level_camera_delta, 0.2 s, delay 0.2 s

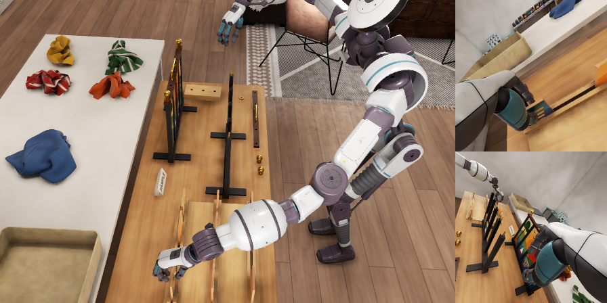R 51 1017 1893, -11 99 -13, -65 -17 -74, 41, tips 21 27 153, 30 88 155, 6 88 154. L -136 1361 845, -3 100 0, 100 3 -3, 17, tips 22 -40 153, 30 -77 155, 6 -78 154. Base. Camera 1453, 3 67 74, 100 -4 0

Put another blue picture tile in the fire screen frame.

R500500500500500500501t500500500i500500500m500500501 L500500499500500500494t500497501i500505500m500506501 B500500500
